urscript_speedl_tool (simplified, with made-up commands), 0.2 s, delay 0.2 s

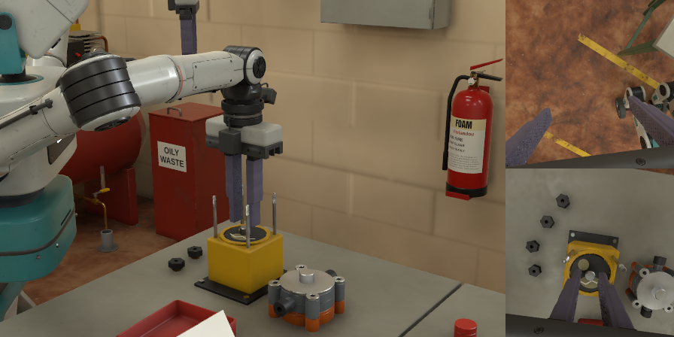R -21 451 1168, 0 100 0, 78 0 -63, 28. L -154 277 1742, 0 100 0, 1 0 -100, 128. Camera 572, 0 30 95, 100 2 0

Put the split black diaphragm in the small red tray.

right: speedl(in_tool([0.002, 0.001, 0.023, 0.00, 0.00, 0.00]), a=5)
right: rq_move(200)
left: speedl(in_tool([0.000, 0.000, 0.000, 0.00, 0.00, 0.00]), a=5)
left: rq_move(0)
